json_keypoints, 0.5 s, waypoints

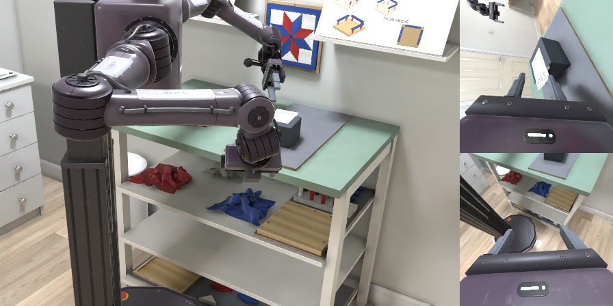R 297 -286 187, 1 74 -67, 100 -1 0, 95. L 446 419 133, 3 -93 -37, -14 36 -92, 45. Base. Camera 187 -1353 730, 6 90 -42, 100 -4 4
{"right": {"points": [296.6, -374.7, 267.7, 240.2, -285.2, 187.2, 354.7, -286.3, 187.2]}, "left": {"points": [442.4, 530.4, 177.5, 441.2, 430.6, 103.3, 450.4, 407.1, 163.5]}, "base": [0.0, 0.0, 0.000]}

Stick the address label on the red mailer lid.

{"right": {"points": [296.3, -374.7, 267.9, 239.9, -285.1, 187.4, 354.5, -286.2, 187.6]}, "left": {"points": [473.8, 534.0, 154.4, 481.8, 429.6, 87.3, 471.7, 409.8, 148.7]}}
